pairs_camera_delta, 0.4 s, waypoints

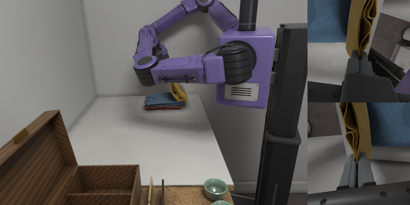R 74 -198 1300, 50 84 21, -87 46 19, 7. L 72 -152 1182, 50 76 41, 87 -46 -19, 6. Base. Camera 1289, -5 -93 -36

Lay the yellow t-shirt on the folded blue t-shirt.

R: position x=-66 y=+76 z=+31 rotation rx=+0.0 ry=+0.0 rz=-0.1 grip=-1 | L: position x=-66 y=+76 z=+30 rotation rx=+0.0 ry=+0.0 rz=-0.1 grip=-1 | base forward=+0 left=+0 turn_left=+0.0
